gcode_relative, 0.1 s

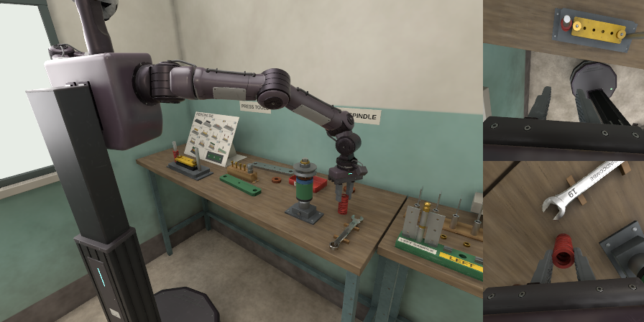R 352 -710 68, 0 0 -100, -64 77 0, 31. L 440 270 316, 0 0 -100, -27 -96 0, 38. Base. Camera -515 -729 561, 83 41 -37, 41 -91 -8

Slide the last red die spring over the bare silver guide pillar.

T1 G91 G1 X0.4 Y0.8 Z7.5 A0.0 B0.0 C0.0 S0.0
